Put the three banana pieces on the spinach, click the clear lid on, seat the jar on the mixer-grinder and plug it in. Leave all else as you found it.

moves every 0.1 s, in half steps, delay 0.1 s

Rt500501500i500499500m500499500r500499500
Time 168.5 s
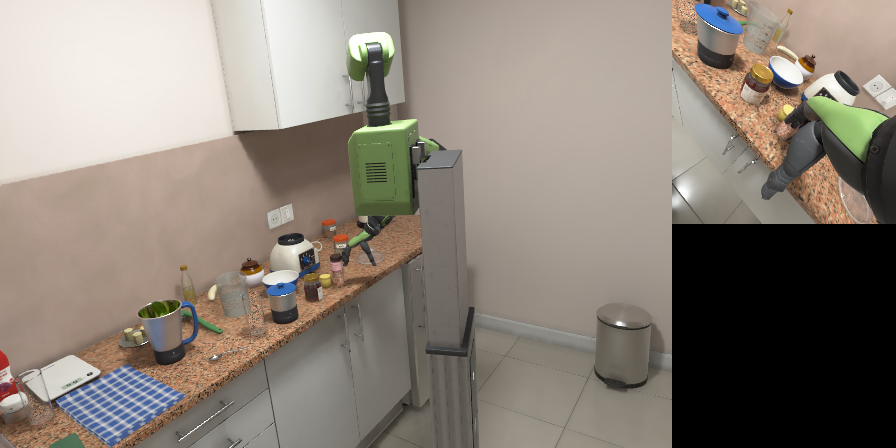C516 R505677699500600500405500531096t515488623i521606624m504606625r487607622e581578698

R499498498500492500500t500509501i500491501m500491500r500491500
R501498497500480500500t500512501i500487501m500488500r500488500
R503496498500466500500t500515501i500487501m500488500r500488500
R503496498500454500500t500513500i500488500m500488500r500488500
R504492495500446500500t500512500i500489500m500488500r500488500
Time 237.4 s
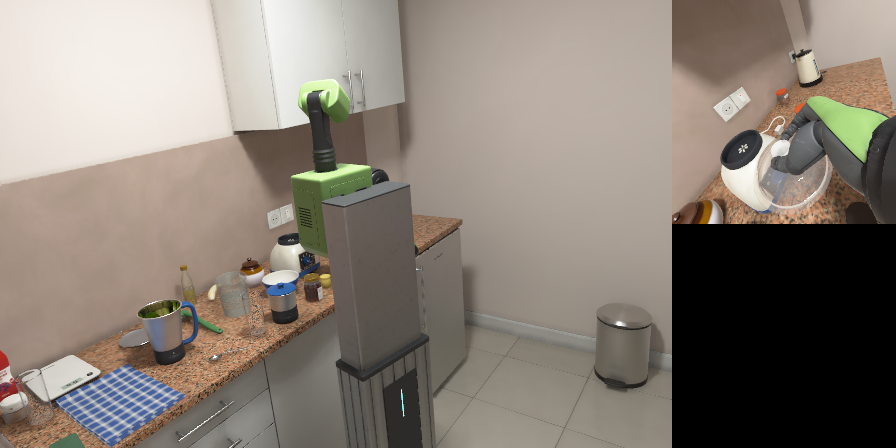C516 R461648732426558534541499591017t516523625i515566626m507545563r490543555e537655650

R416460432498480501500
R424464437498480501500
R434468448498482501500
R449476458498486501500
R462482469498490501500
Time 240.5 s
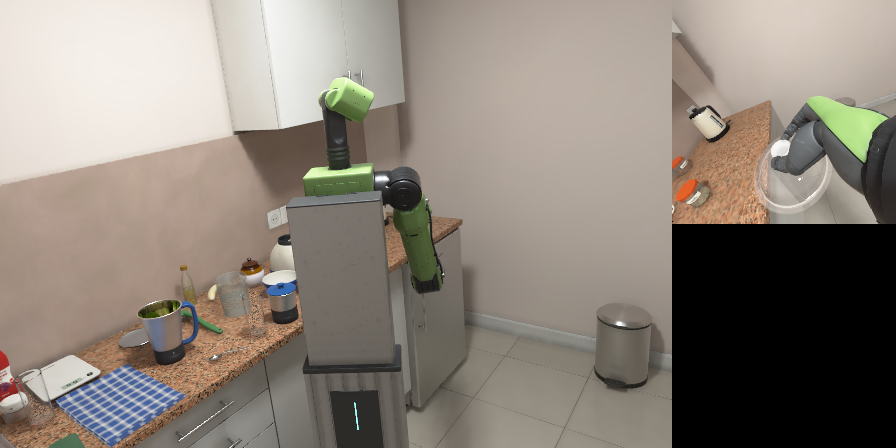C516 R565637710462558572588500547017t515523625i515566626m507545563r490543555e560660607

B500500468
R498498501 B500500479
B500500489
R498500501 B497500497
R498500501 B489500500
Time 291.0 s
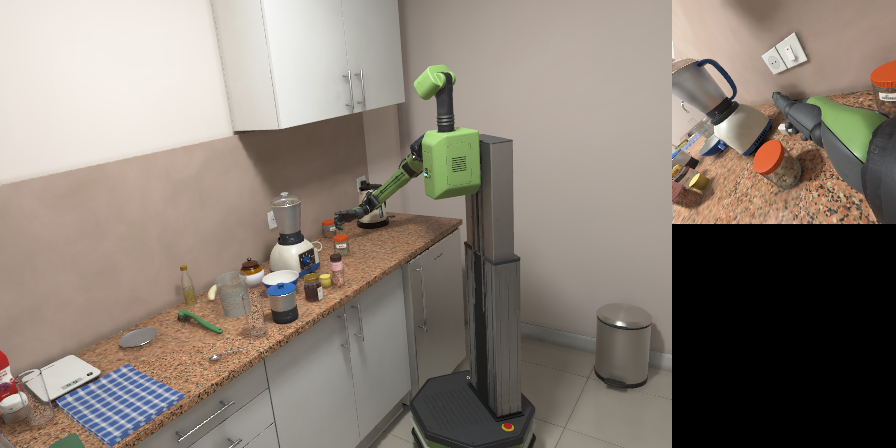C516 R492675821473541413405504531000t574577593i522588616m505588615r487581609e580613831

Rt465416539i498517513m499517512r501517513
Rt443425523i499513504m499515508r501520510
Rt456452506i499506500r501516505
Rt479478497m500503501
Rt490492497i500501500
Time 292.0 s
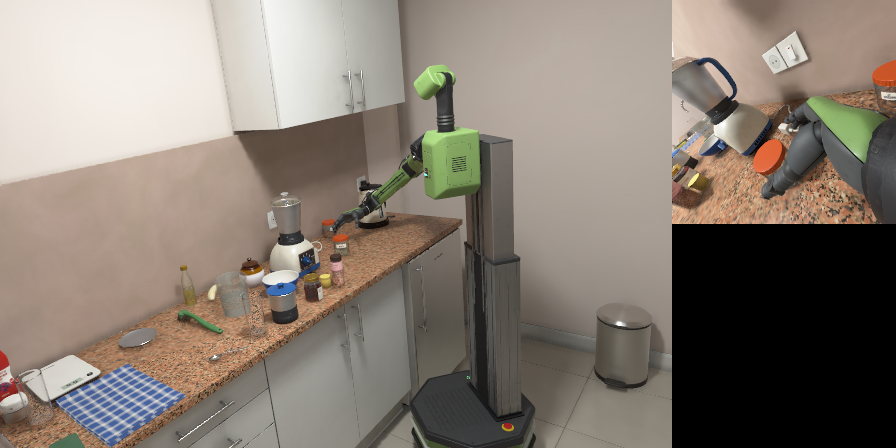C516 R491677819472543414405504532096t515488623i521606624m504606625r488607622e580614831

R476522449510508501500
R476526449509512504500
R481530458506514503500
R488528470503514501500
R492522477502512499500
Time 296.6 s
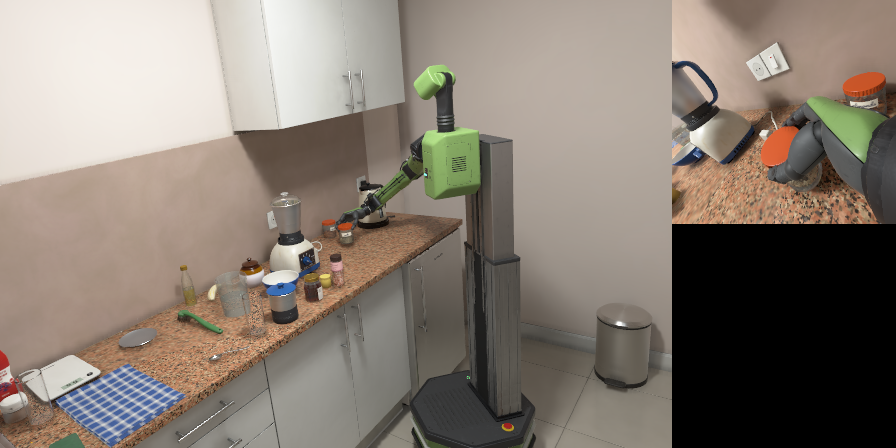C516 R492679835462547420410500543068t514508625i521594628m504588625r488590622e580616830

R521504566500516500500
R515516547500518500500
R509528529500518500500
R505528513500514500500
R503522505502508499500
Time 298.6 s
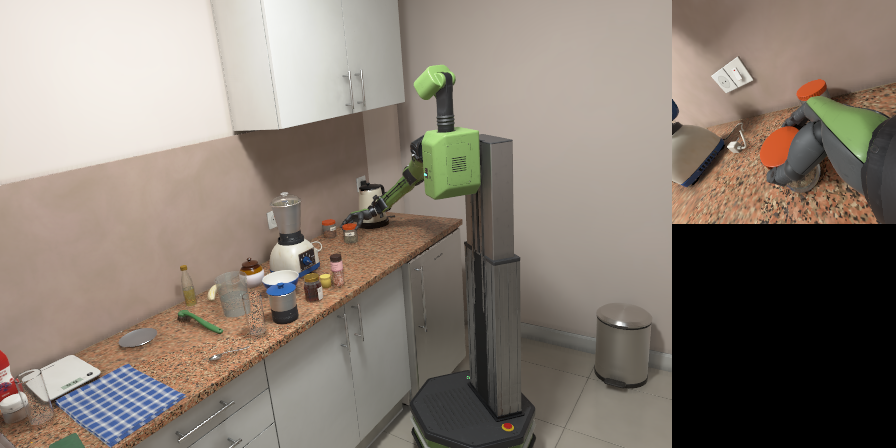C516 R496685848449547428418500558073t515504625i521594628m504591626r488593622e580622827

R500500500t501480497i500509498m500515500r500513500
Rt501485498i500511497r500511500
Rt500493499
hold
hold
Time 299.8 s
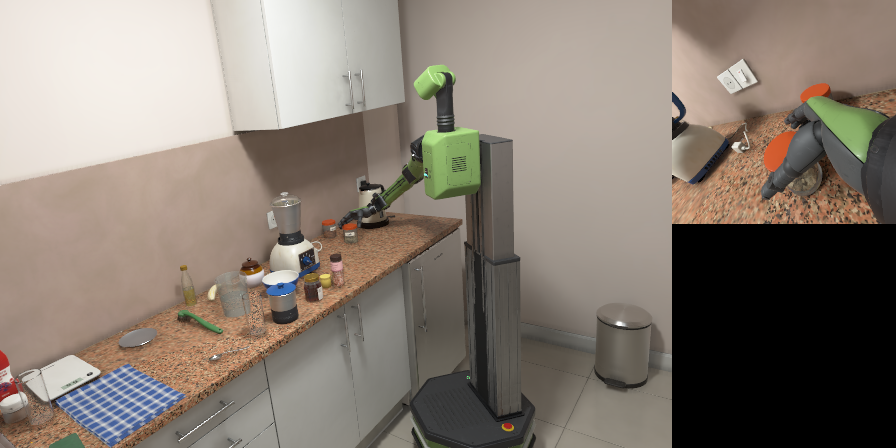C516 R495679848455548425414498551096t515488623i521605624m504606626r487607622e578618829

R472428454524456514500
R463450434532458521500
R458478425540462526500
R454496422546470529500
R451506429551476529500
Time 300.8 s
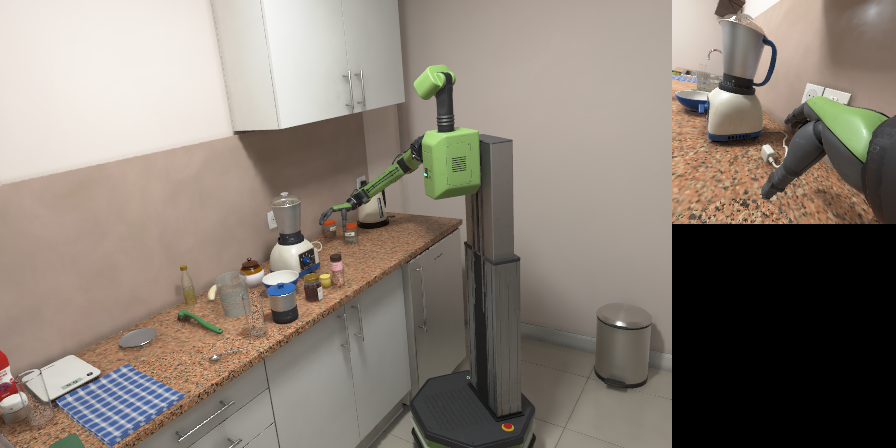C516 R475674819461584463413453484096t515488623i521605624m504606626r487607622e574608833

R477518463562496513500
R484516468563496511500
R493516472562498509500i500501500
R502514476562498504500
R511510475564496501500
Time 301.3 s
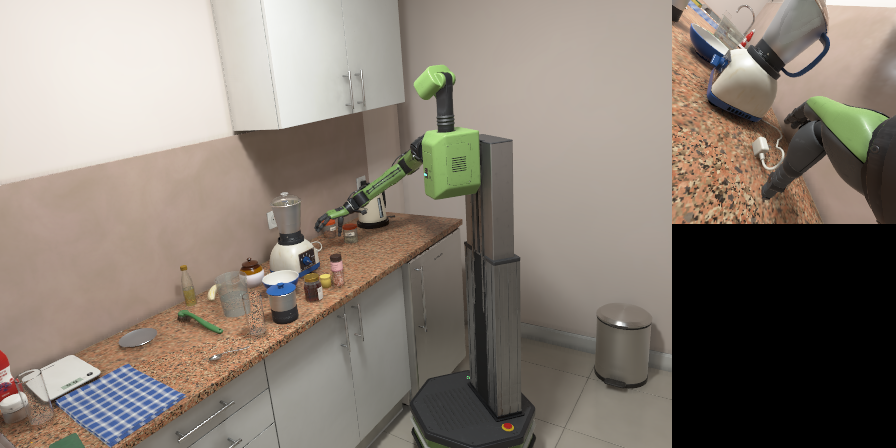C516 R472679812454587515418464456096t515488623i521606624m504606626r487607622e576610832

R523506476564494496500
R531506474563492494500
R538504470560488492500
R541502463556484489500
R541500459550480491500
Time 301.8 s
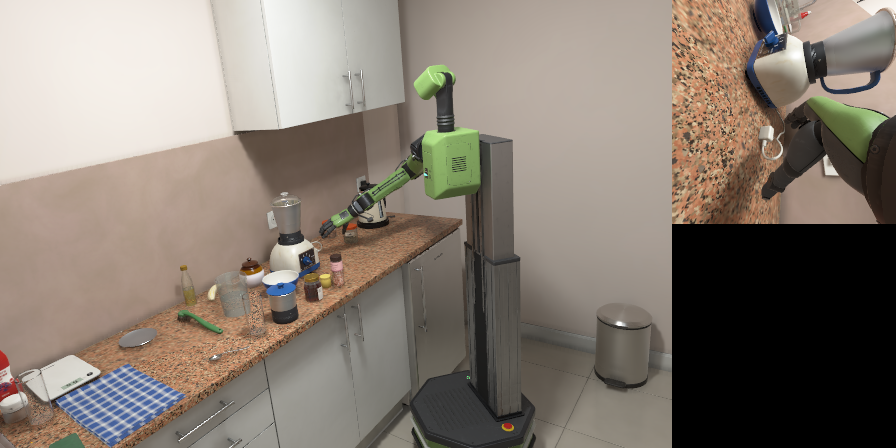C516 R480679806454571553423498437096t515488623i521606624m504606626r487607622e580617829

R535500460539478492500
R525500463529478495500
R518500471519484496500
R510500485508492498500
hold
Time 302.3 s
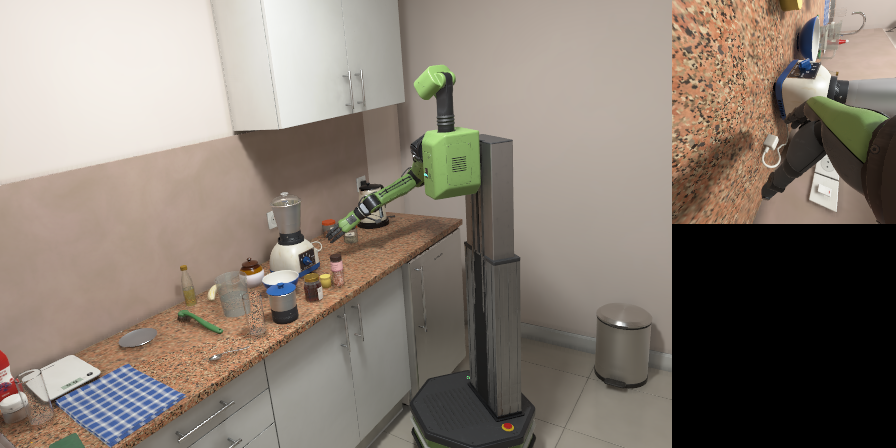C516 R485678799449562559432513428096t515488623i521606624m504606626r487607622e585623826

hold
R500500500500500500500
R500500500
B500500504
B500500517
B500500532
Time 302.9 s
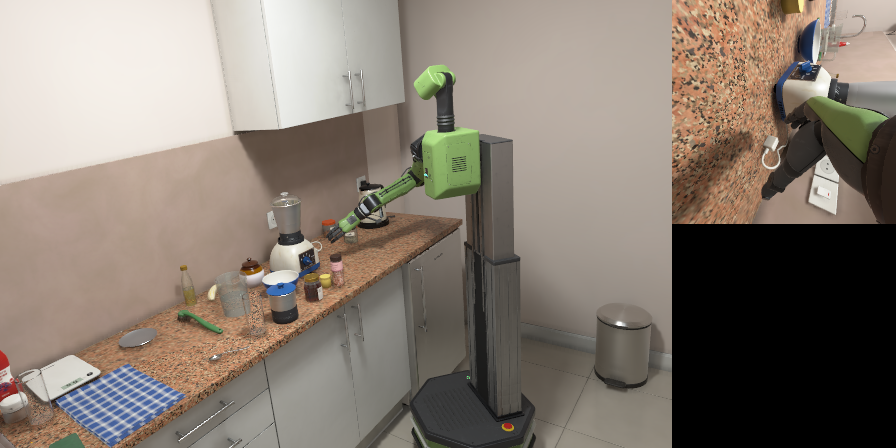C516 R484679797448562558433513427096t515488623i521606624m504606626r487607622e583623826

R498500497 B500500538
R498500497 B500500530
hold
R502498503
hold
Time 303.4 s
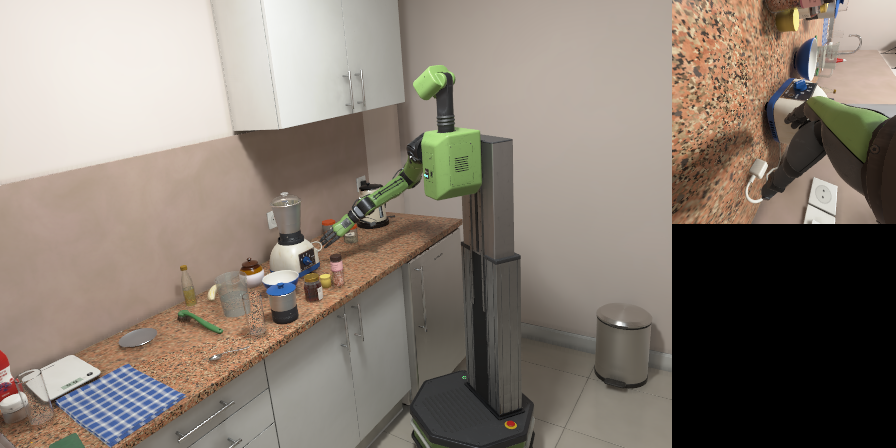C516 R477679786444562554439513422096t515488623i521606624m504606626r487607622e574623823

R501500502
hold
hold
hold
hold
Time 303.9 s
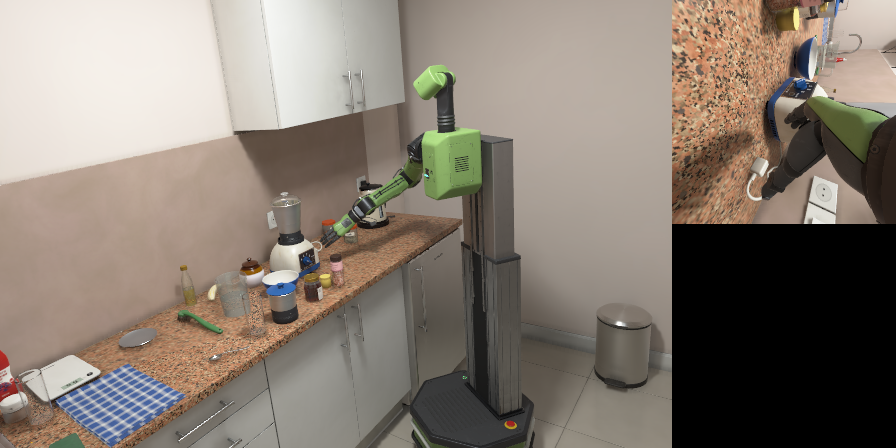C516 R478679787444562554439513422096t515488623i521606624m504606626r487607622e574623823

hold
Ri498500500m500488500r500495501
Ri496500500m500464491r500473498
Ri495500500m501446469r501442478
Ri496500500m502455456r502443453
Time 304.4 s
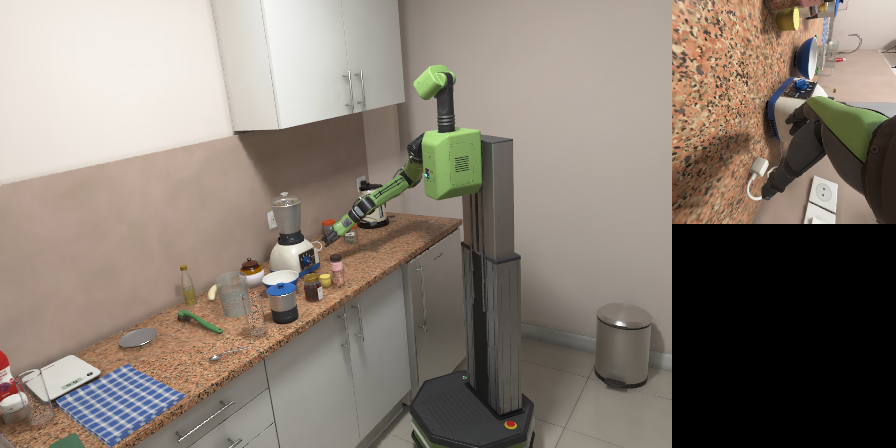C516 R478679787444562554439513422078t515488623i517605624m505556604r488558609e574623823

Rm502478466r503468450
Rm501494484
Rm500498493r500501490
Rm500500494r500500496
R498502501t500506502i500488502r500500498
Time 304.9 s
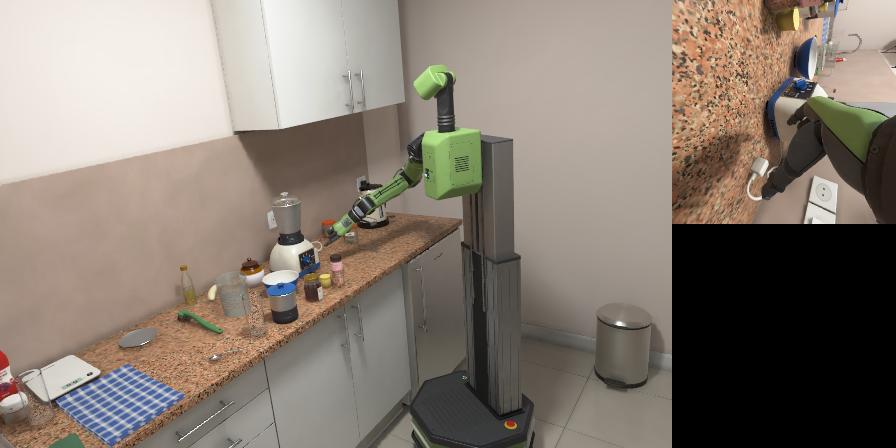C516 R478679787444562554439513422072t515488623i515606624m506543576r490540567e574623823

R493504504501504502500t500512502i500483502
R484510509501506502500t500511501i500485501
R476514514500502504500t500511500i500489500
R468520520499496507500t500509500i500496500
R461522524500494509500t500510500i500496500
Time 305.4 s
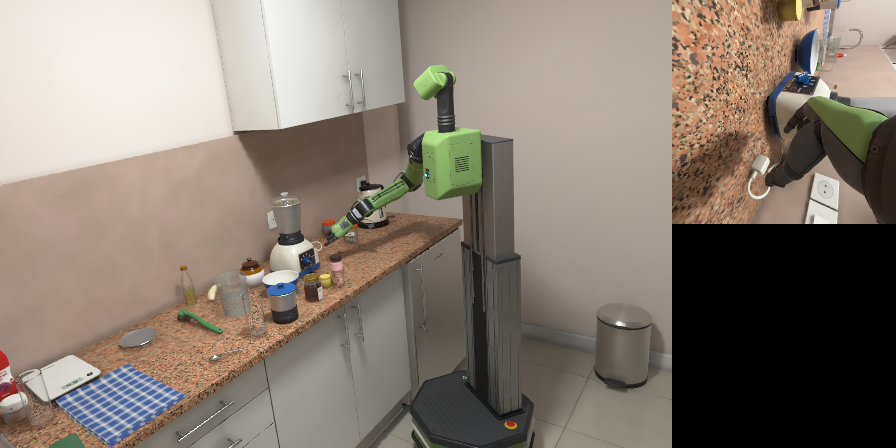C516 R473681790442561555438511422045t515504625i515585626m506544574r490540566e574628820

R458524528499494510500t500509500i500490499m500500499r500500499
R456522527500494512500t500498500i500499500m500499500r501500500
R455522530500494512500t500501500i500497500r500500501
R458522531500496512500i500503500m500500501r500500501
R459522534500498512500
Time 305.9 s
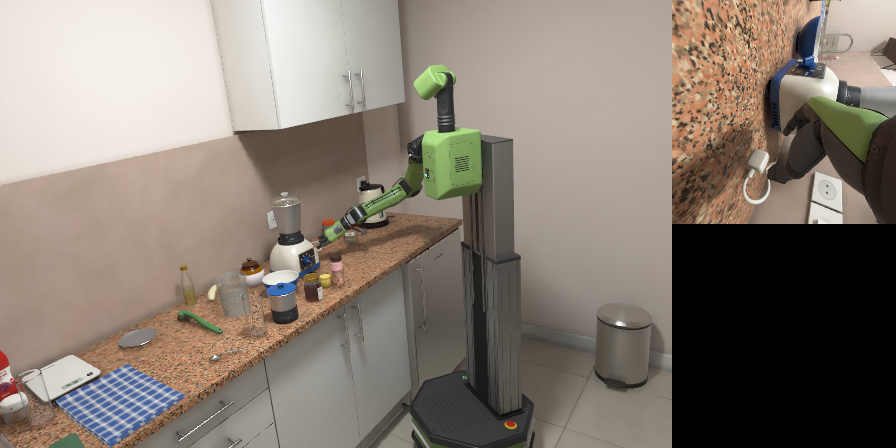C516 R461688798434554552441504420036t515511625i515581625m506543574r490540567e572634815

R463524537500500512500
R467528535500502509500
R471532530499504507500
R475532521500506504500
R480530513499506503500
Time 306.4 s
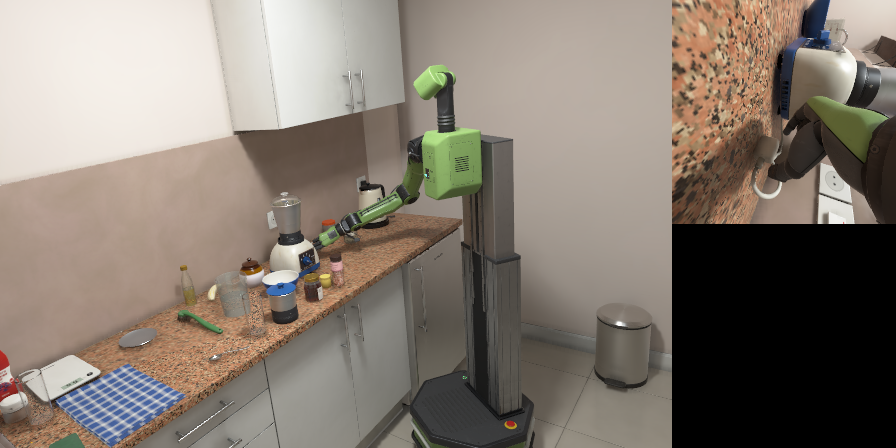C516 R453695806432550553438500421037t515511625i515582625m506544575r490540567e568640808

R486522508500506500500
hold
R498504501
Rt501500499
hold
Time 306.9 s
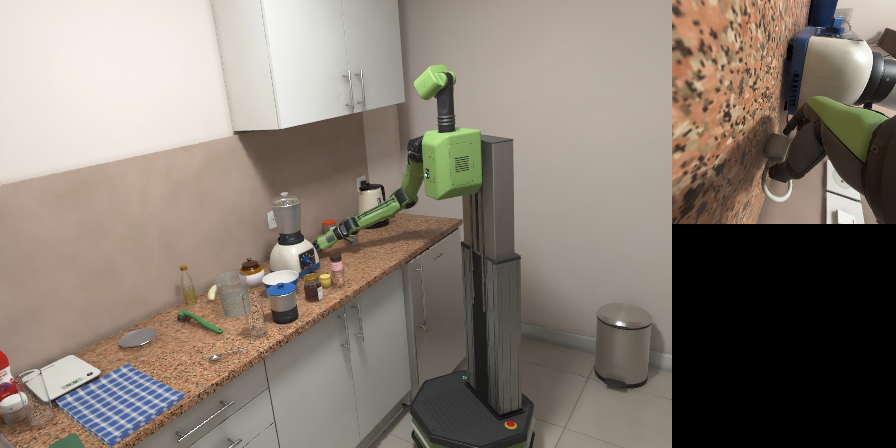C516 R452697807433550555437500423037t514511624i515582625m506544575r490540567e566643805

Rt502501499
Rt502504500i500497500
Rt502501500i500495500
Ri500495500
Ri500495500
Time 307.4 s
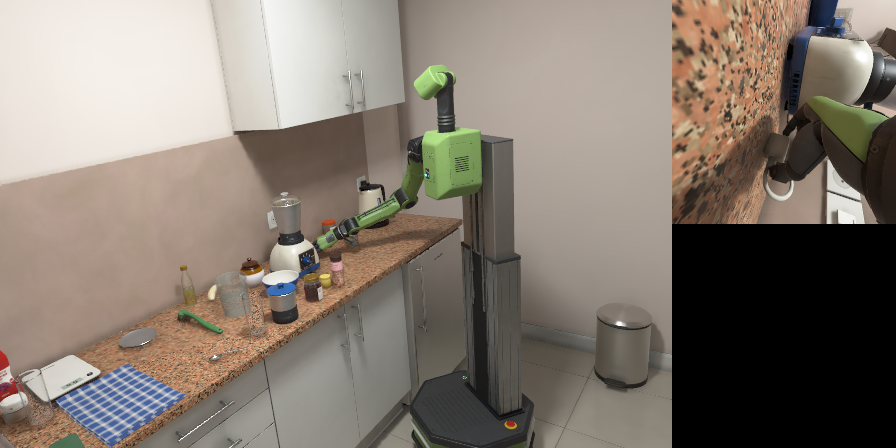C516 R452697807433550555437500423034t514511624i515577625m506544575r490540567e566643805

Rt501500501i500495500
Ri500495500
Ri500499500
Rt502509500i501493499m500500499r500500499
Rt502511499i501492498m500500497r500500497
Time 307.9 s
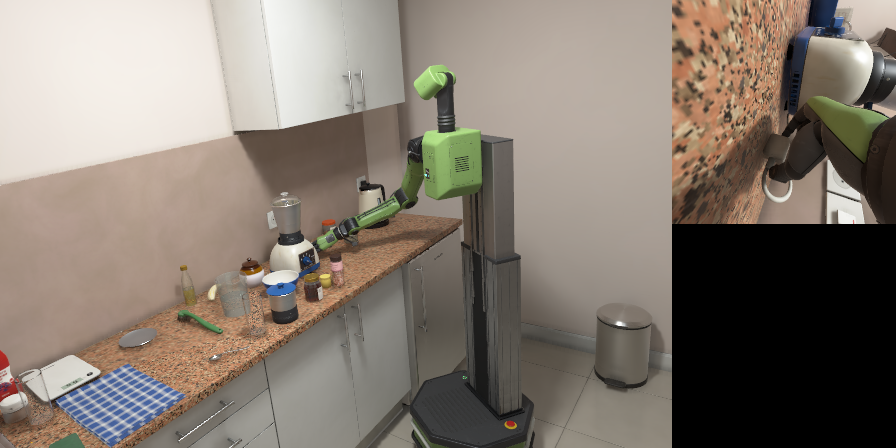C516 R452697807433550555437500423032t514511625i515573625m506544574r490540566e566643805

Rt502512499i501491498
Rt502511499i501490499m500500497r500500497
Rt502512498i501489498m500500497r500501498
Rt503514498i501488498r500501498
R500498500t503516498i501486497m500500498
R502478499500498500500t503517497i502485496r500500499
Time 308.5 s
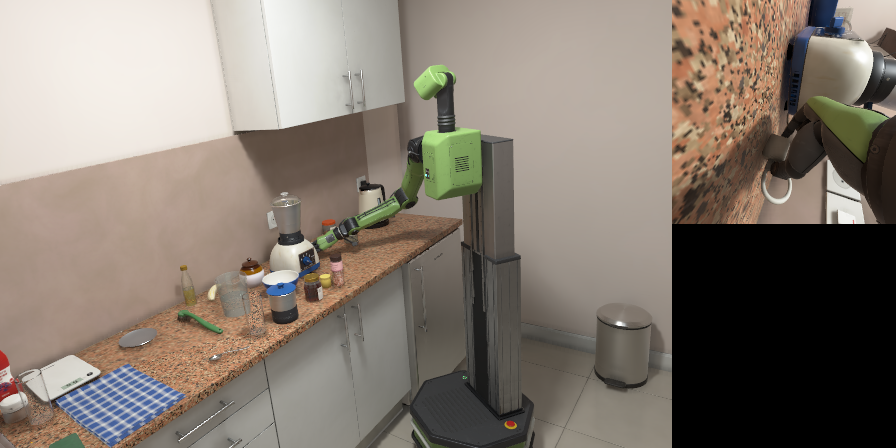C516 R452697807433550555437500423026t513516624i516570625m506544569r490541562e566643805

R503454498t503519497i502483496m500500499r500500499
R505438497500496500500t501520496m500500498r500501498
R505440497t500520496m500500497r500500497
R503460496502498499500t500522496i502481495m500500497r500501497
Rt500523495i502479494m500501498
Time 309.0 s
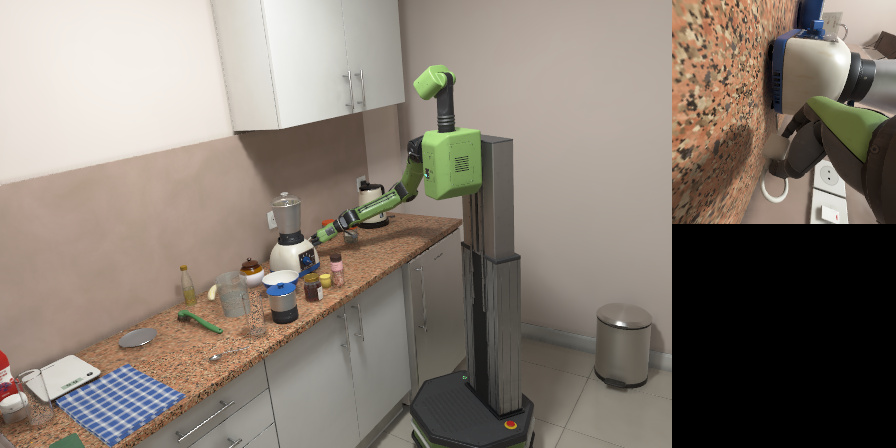C516 R453685806432550554438501421026t515516624i515570625m506544566r490542558e567634814

Rt501524495i503478494
Rt501526494i504477493
Rt501527494
R502498499t501528493i503476492
R495492503496502500500t501529493i502474491
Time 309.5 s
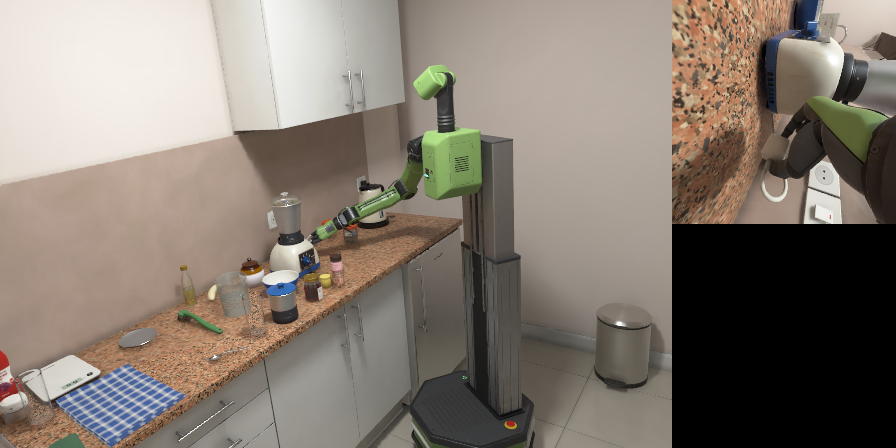C516 R453685806432550554438501421026t514516625i517569625m506545565r490543558e567634814

R484478509489510501500t502531492
R469462515480518505500t502532492i503473490
R460446518472524507500t502533491i505472490
R454434516465526511500t502534490i505471489
R450426512459526514500t502535490i505470489m500500499r500500499
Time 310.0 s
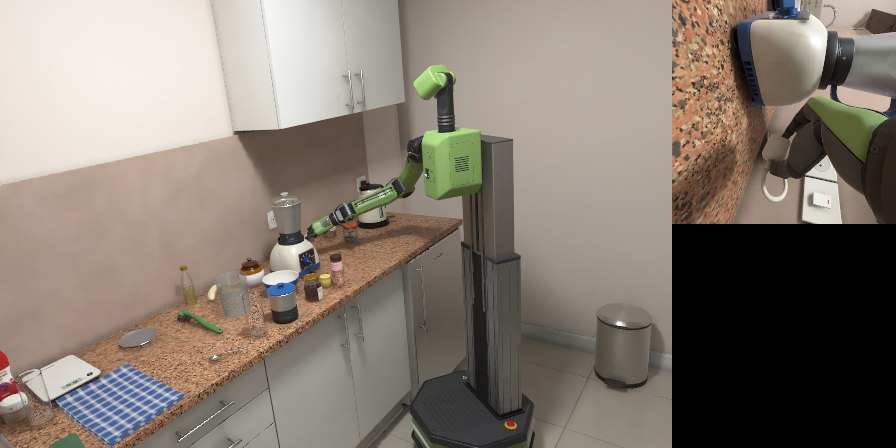C516 R447677809438557554429487431026t514515625i515569625m506545565r490543558e562630816

R449422508456524515500t503536489i506469488
R451420502455522518500t503537488
R453418499455520518500t503538488i506468487
R453418494453516519500
R455418493454514521500
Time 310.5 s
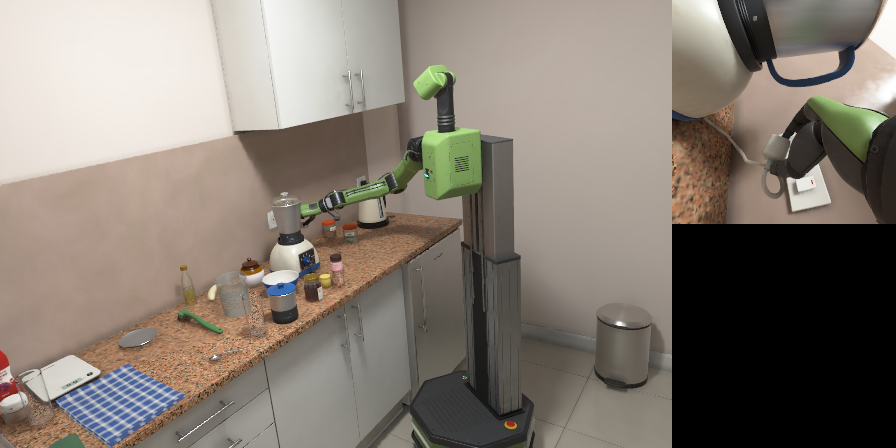C516 R435658810439568541422455458026t514516625i515568625m506545564r490542557e554625817

R457418492454510521500
R460416490453508522500
R464416488453504522500
R468420488456502520500
R474430490461500517500
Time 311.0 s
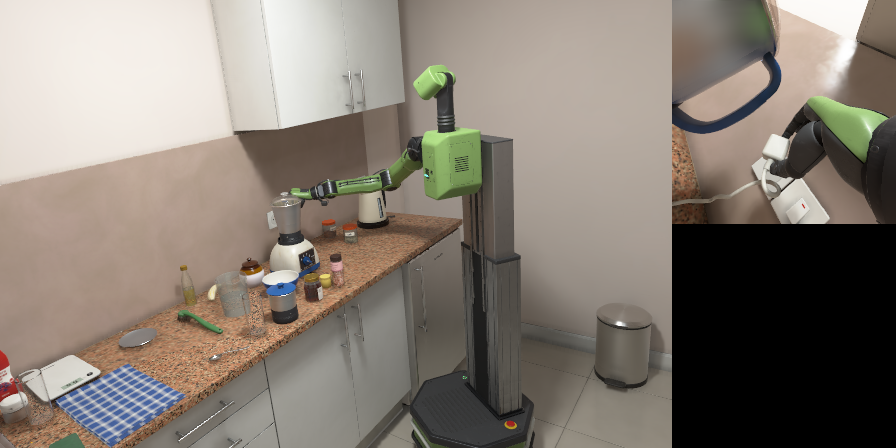C516 R425637807429568517430430488026t514516625i515568625m506545564r490542557e548622817

R479442491468500516500
R483454494475498512500
R489468497484498509500
hold
R499494498t502538488m500501499r500501499
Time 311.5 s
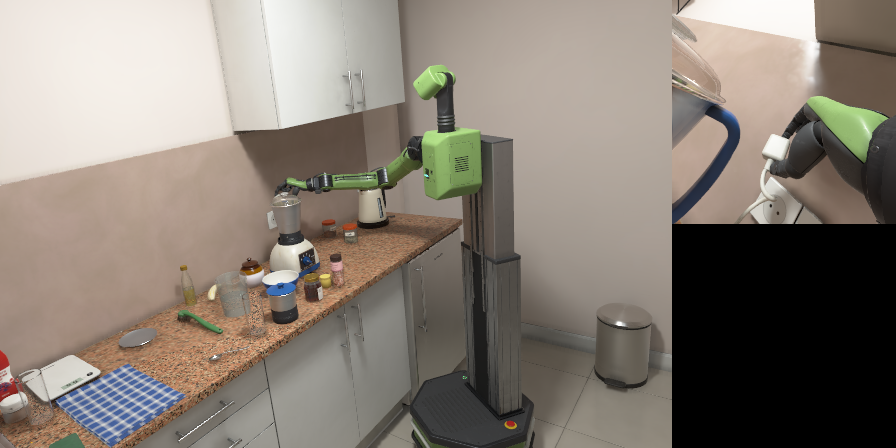C516 R421625804422563501437422504026t514515625i515568625m506545564r490542557e546620816

hold
hold
hold
hold
R500498500
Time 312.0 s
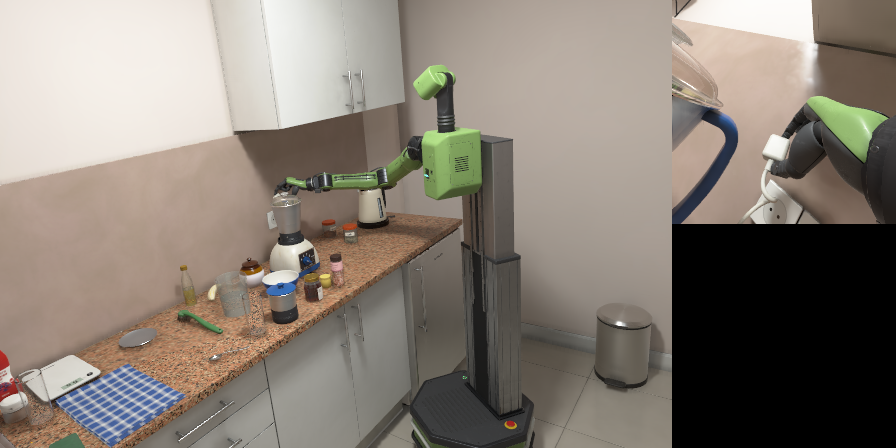C516 R420625804422562501438422504026t513516625i515568625m506546563r490543556e545620816

R499498498
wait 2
R500498500
hold
R500504500
R502514499e500516500
R502526499e500528500
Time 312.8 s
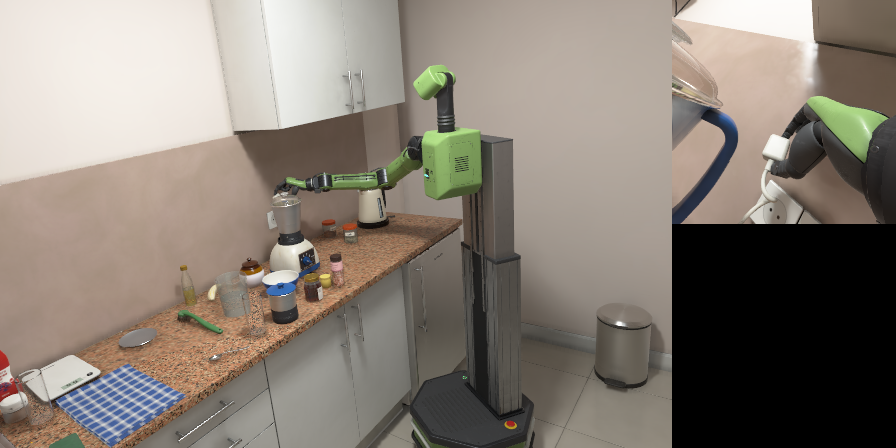C516 R420626804422562501438422504026t513516625i515568625m506546563r490543556e545622815

R502536499e500540500
R500546500e499546498
R500556500e500552496
R500554500e500552496
R499548498e499548498
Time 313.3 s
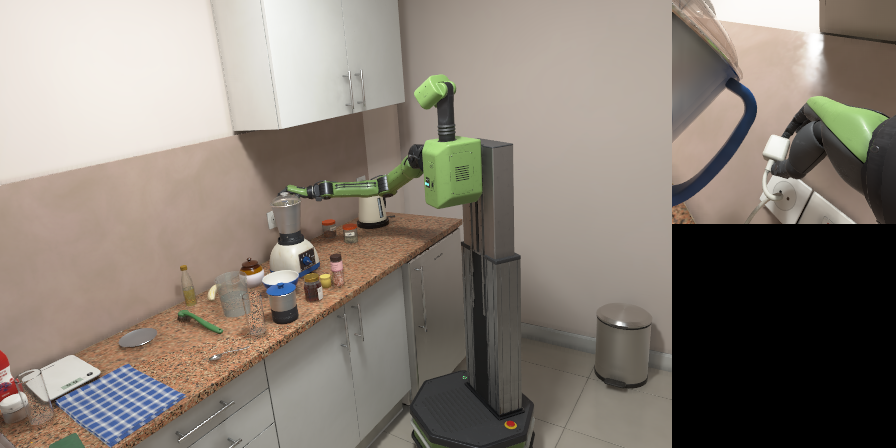C516 R420638804422563501437422504026t512516625i515568625m506546563r490543556e545634815

R502544499e500546500
R502544499498502501500e500544500
R500546500e500548500
R499548498e499548498
R499550498501500502500e499550498
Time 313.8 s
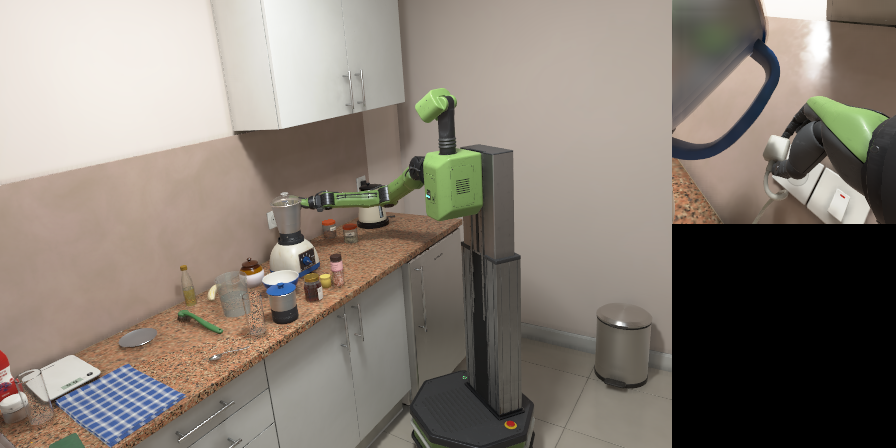C516 R420651804422563501437422505026t511516624i515568625m506546563r490543556e545646815

R500546500e500546500
R500546500t506538488e500546500
R500546500e500546500
R499550498t506532492i504474491e499548498
R499548498t506523495i503482495m500500499e499548498
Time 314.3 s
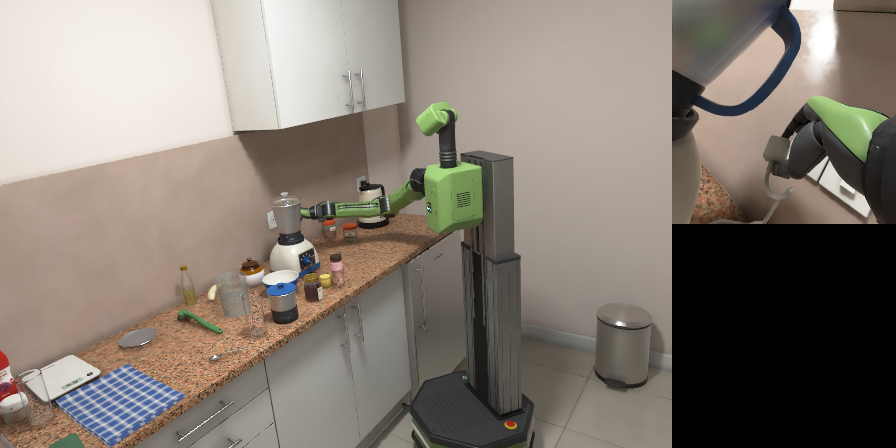C516 R420664804422563501437422505026t511516624i515569625m506546563r490543556e545658815

R500546500t505519497i502486497e500548500
R500540500e499544503
R500530500t502519496i502485496e499536503
R499516498m500500501e498522501
hold
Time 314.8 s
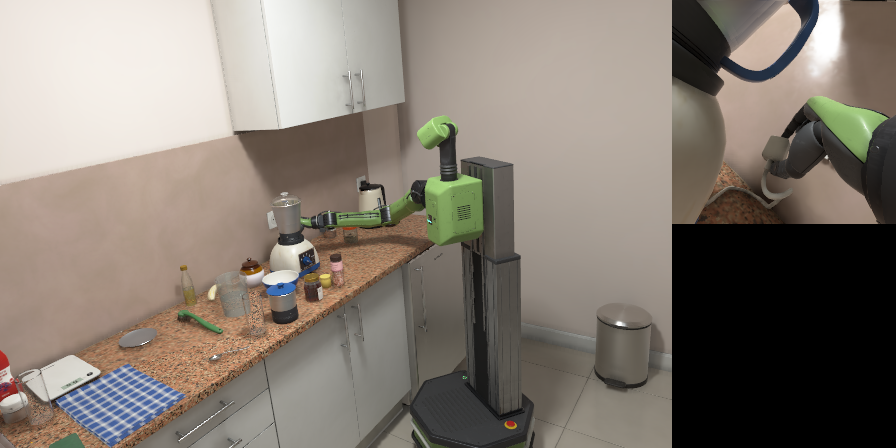C516 R420673805422562501438422505027t513516624i515569625m506546562r490543556e545668816

hold
hold
B501500492
B503500476
R501502502 B505500456
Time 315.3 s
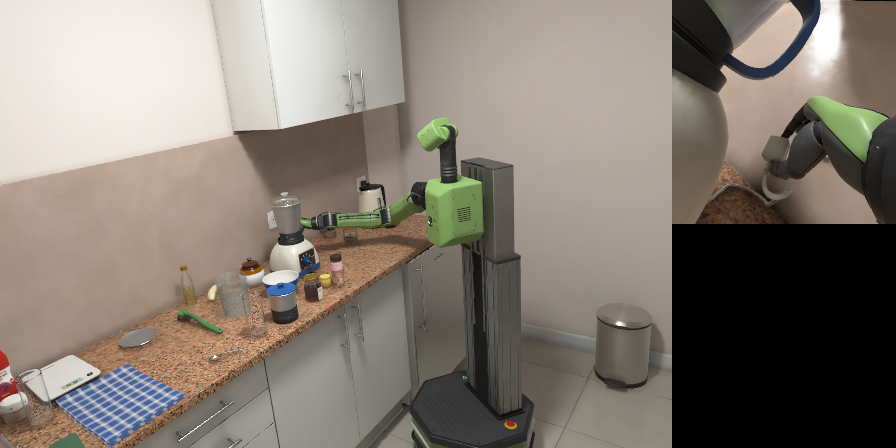C516 R421673806422562502438422505027t513515624i515569625m506546563r490543556e547668817

R502500503 B506500442
R503500505 B506500437
B506500440
Rt502522496i502482495 B505500451
R498498497t502524495i503480493 B503500469
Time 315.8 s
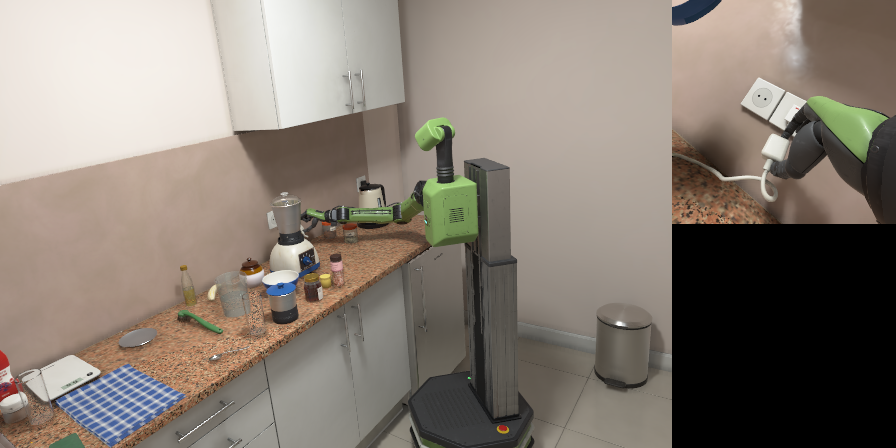C516 R440673842424562517440422518024t514518624i516568625m506546563r490543556e566668827

Rt502527494i503476492
R497498495t502530492i504473490
Rt502532490i504470488
Rt502534489i504469487
hold
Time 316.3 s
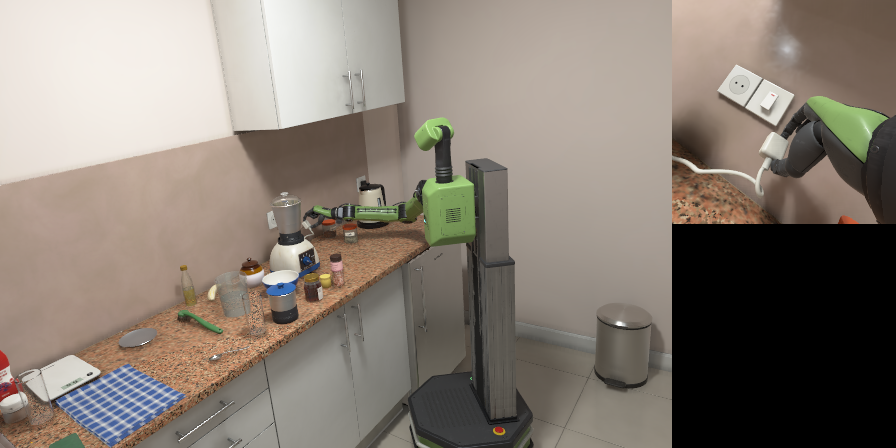C516 R444673847424562520441422520022t514520624i520567625m506546563r490543556e568668828

Rt505533489
hold
hold
hold
R489488485508500502500
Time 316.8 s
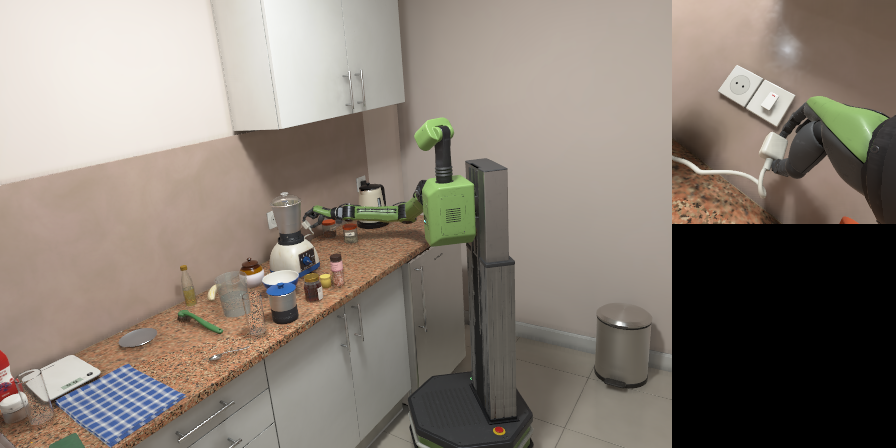C516 R444673847424562520441422520022t513519624i520568625m506546563r490543556e568668828

R477476467518498504500
R469466453531494506500t506534490i501468486
R467462450541490507500
R471462452546488509500
R473464456549490509500
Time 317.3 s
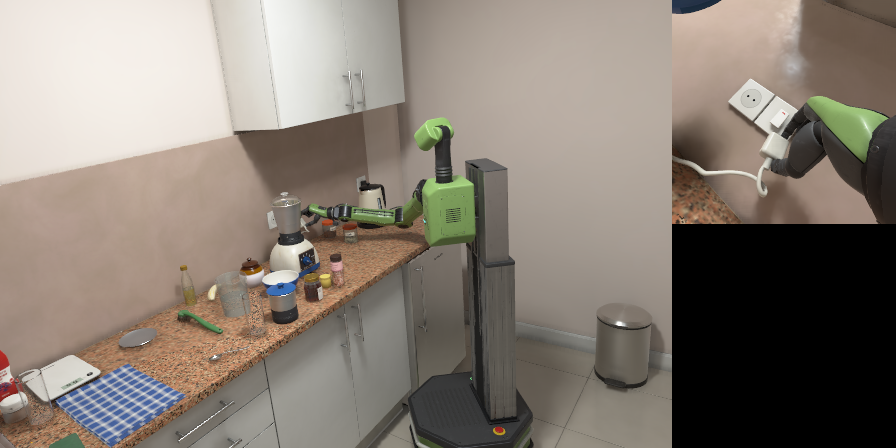C516 R437666838421553529444417498023t516519624i515567625m506546563r490543556e561674821

R475466459552492510500
R475466459552494512500
R476466461551498513500
R475464464551502513500
R473460465551506513500
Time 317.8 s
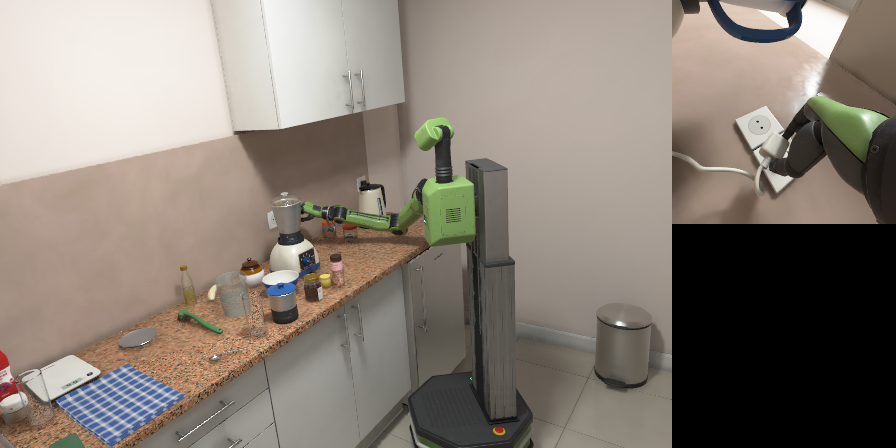C516 R431656829415529544453422459023t517518624i515567625m506546563r490543556e553679814

R471456464548510512500t502535489i506469487
R470456466542512509500
R471458473534514508500t501535489
R475462480524512505500
R481468486515510503500t500535489
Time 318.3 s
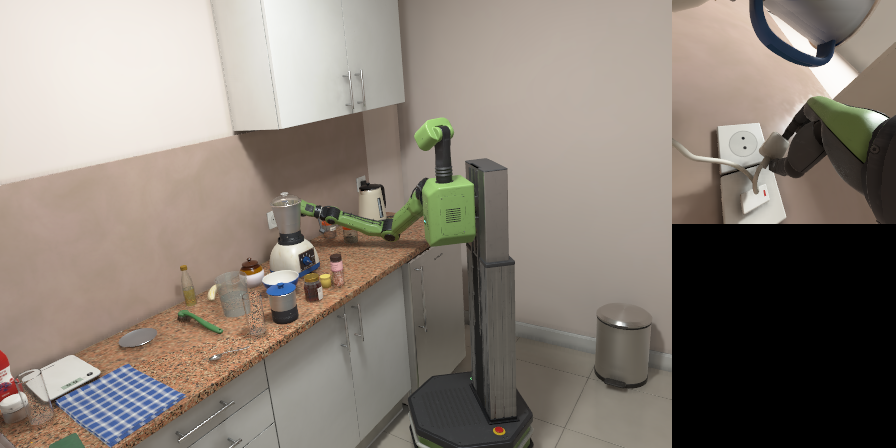C516 R423645821418503557454437437023t517519624i515567625m506546563r490543556e542681804

R489482492
R496492497503502501500
hold
Rt499535489
hold
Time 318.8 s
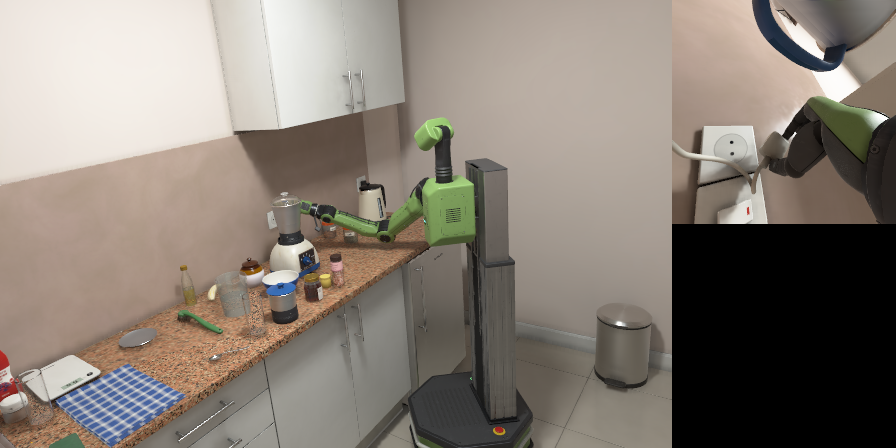C516 R421641820420500560452440436023t516519624i515567625m506546563r490543556e540681802

hold
hold
R501500502
R504500503
R503500501503500501500t499534489i506468486
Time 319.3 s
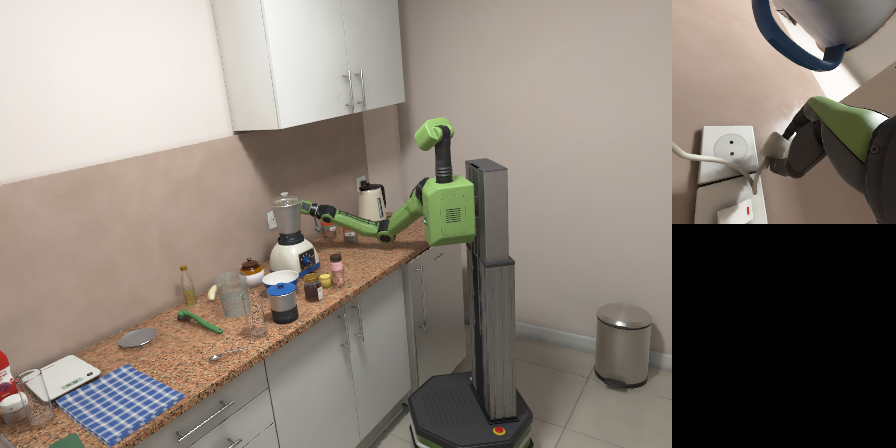C516 R421642820420500560452440436023t515519624i515567625m506546563r490543556e540681803

hold
R500498500
hold
hold
hold
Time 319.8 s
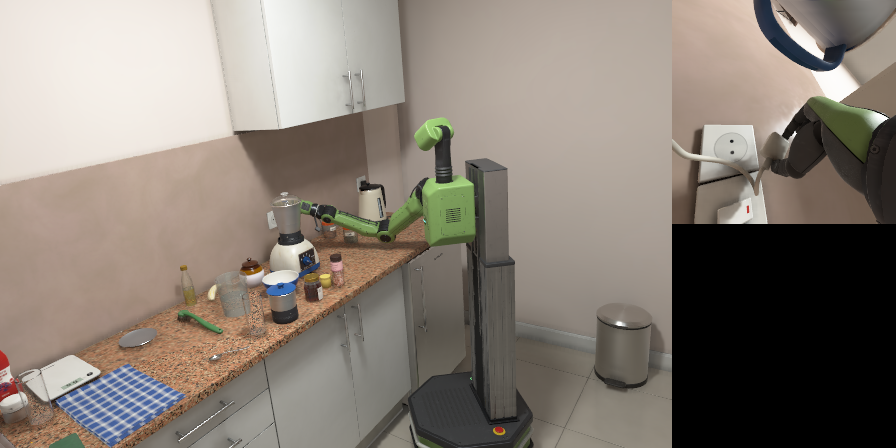C516 R422641820420499560452440436023t514519624i515567625m506546563r490543556e540681803

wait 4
R497500502504502500500
R493500504509506500500
R489500504512506500500
R490498506
R492500507503502501500
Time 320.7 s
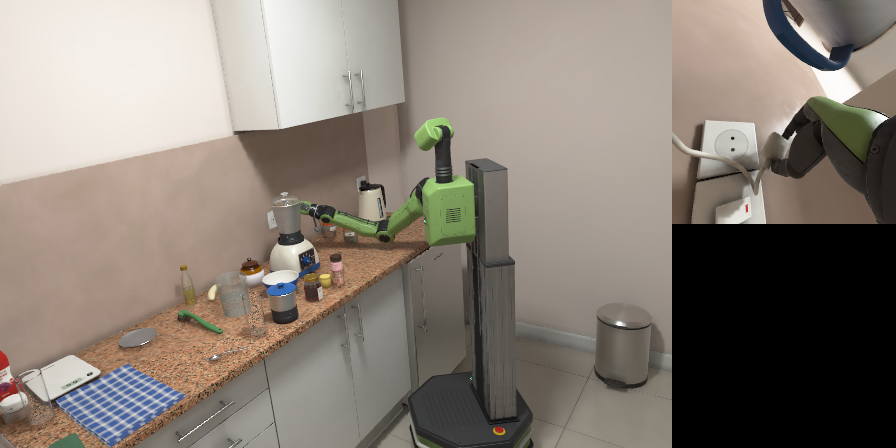C516 R420642821422496562450444434023t514519624i515567625m506546563r490543556e538680801

R492498507499500503500
R492498507
R492498507497500502500
R493502508
R496504505
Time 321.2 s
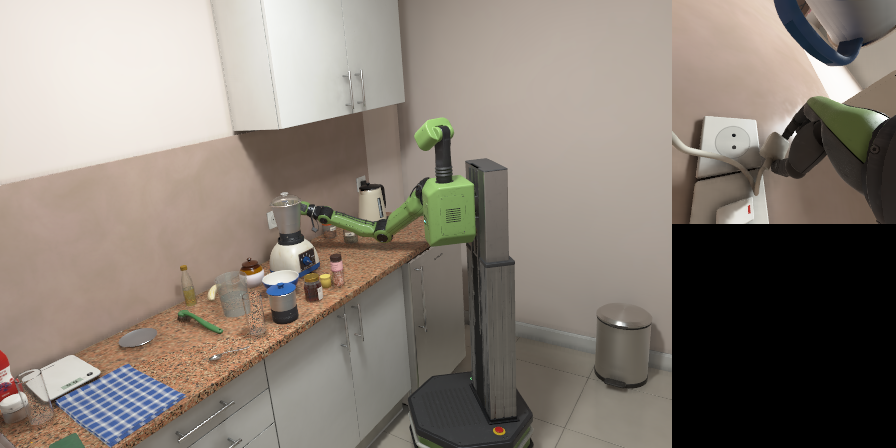C516 R418642823422496563451442435022t513519624i516567625m506546563r490543556e536679800

R498506501
R499508498503500501500
R500510496504500500500
R500510496
R500510496502500499500
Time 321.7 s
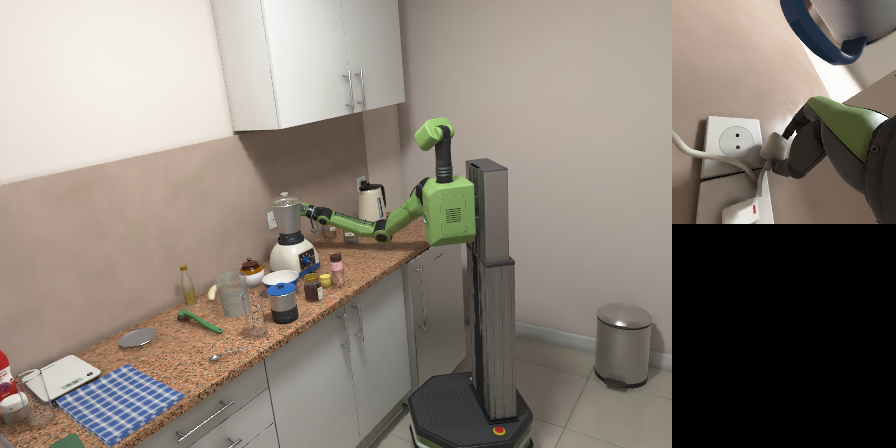C516 R417643822422495563451442435022t512519624i516567625m506546563r490543556e536679800

R499512494502500499500
R497514495
R496514497
R496514497501500497500t506533490
R495516498
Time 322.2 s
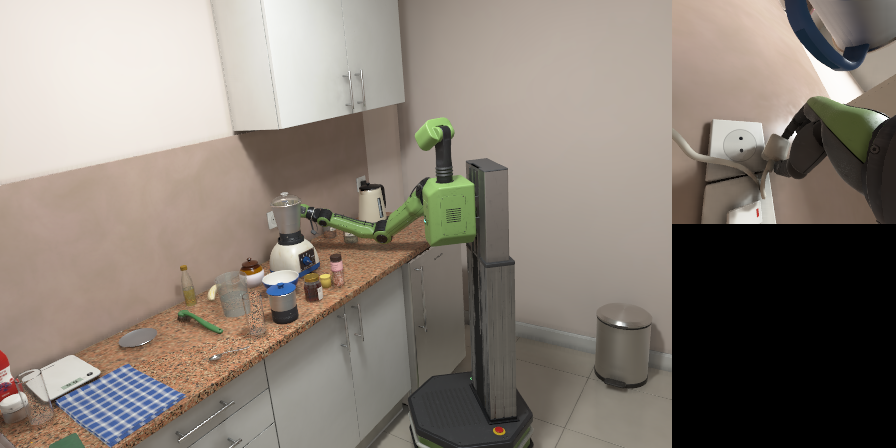C516 R417644821422494563451443434022t510519624i515568625m506546563r490543556e536680799

R495516498
hold
hold
hold
R496514500t508534490
